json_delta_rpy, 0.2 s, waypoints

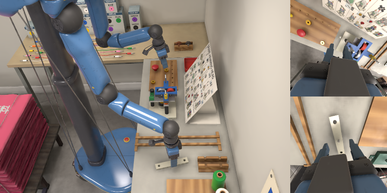R 437 -370 58, 0 0 -100, 24 -97 0, 68. L 407 154 228, 16 4 -99, 26 -97 1, 32. Base. Camera 453 -1087 1175, -10 71 -69, 99 6 -9

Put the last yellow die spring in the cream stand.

{"right": {"position": {"x": -0.2, "y": 0.4, "z": 0.7}, "rotation": {"roll": -0.2, "pitch": 0.0, "yaw": -0.1}}, "left": {"position": {"x": -0.9, "y": 53.9, "z": -18.3}, "rotation": {"roll": 0.3, "pitch": -0.1, "yaw": -0.1}}, "base": {"forward": 0.0, "left": 0.2, "turn_left": 0.0}}
